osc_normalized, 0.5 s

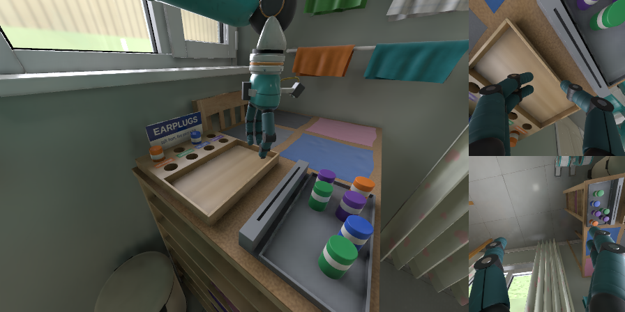R 428 -270 466, 0 0 -100, 0 100 0, 126, tips 0 -75 146, 12 74 147, -12 74 147. L 436 256 112, 0 0 -100, -57 -82 0, 43, tips 0 30 146, 12 -29 146, -12 -29 146. Base. Head 46 31. Camera 171 64 278, 59 61 -52, 72 -70 0

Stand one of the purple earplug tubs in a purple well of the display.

[0.000, 0.000, 0.000, 0.000, 0.000, 0.000, -1.00, 0.000, 0.000, 0.000, 0.000, 0.000, 0.000, 0.000, 0.000, 0.000, 0.334, -0.507, -0.006, -0.007, 0.005, 0.464, 0.32, 0.000, 0.000, 0.000, 0.000, 0.000, 0.000, 0.000, 0.000, 0.000, 0.000, 0.000, 0.000, 0.000, 0.000]
